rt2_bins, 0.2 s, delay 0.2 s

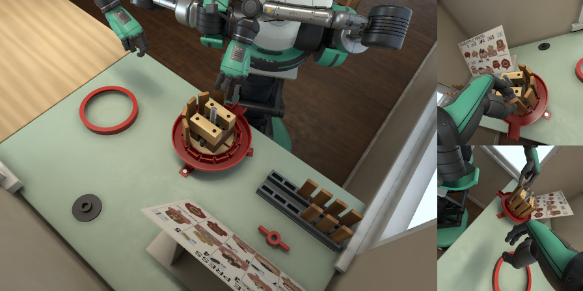R 271 -430 192, 0 0 -100, 51 86 0, 21, tips 15 28 124, 23 64 125, 6 65 126, -10 40 66, -22 39 60. L 380 -141 215, 1 -21 -98, -100 0 -1, 7, tips 15 -36 125, 23 -58 125, 7 -57 125, -10 -43 56, -22 -42 51. Base. Camera 975 -90 895, -50 -3 -87, -16 99 6

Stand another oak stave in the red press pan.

0 128 128 128 128 128 128 199 128 128 128 128 128 128 128 128 128 128 128 128 128 128 128 128 128 123 128 128 128 255 128 128 128 128 128 128 128 128 128 128 128 128 128 128 128 128 128 128
